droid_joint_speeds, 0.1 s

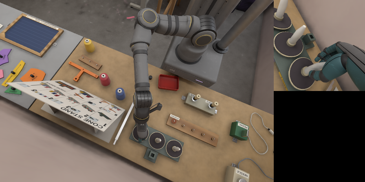R joints 71 79 78 101 94 -39 -172, 553 -68 81, 0 0 -100, 92 38 0, 25, tips 13 20 104, 18 58 106, 3 58 105. Torso joints 575. Base. Camera 620 -101 761, -35 -10 -93, -40 91 5

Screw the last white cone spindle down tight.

[0.01, -0.01, -0.01, 0.04, -0.02, 0.02, 0.04, 0.69, 0.000, 0.000, 0.000, 0.000, 0.000, 0.000, 0.000, 0.000, 0.000, -0.001, 0.000, 0.000, 0.00]
